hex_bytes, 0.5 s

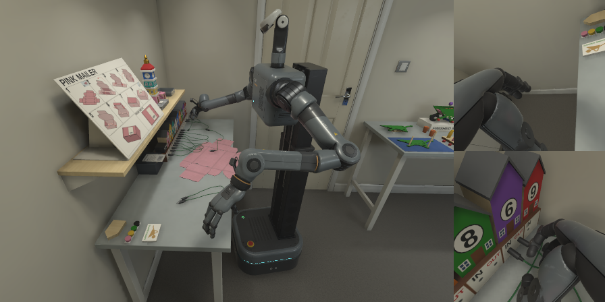R -289 685 1666, -42 88 -23, -23 14 96, 14, tips 17 25 107, 26 68 109, 6 44 74, -13 40 66. L -18 569 514, 0 100 0, 80 0 59, 96, tips 17 13 122, 29 -106 123, 6 -107 125, -18 -107 121. Base. Camera 743, 0 51 86, 100 0 0

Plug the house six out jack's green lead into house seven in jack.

80B657863986770401D9F800800800800800800800800800800800800800800800800800800000800800800800800800800800800800800800800800800
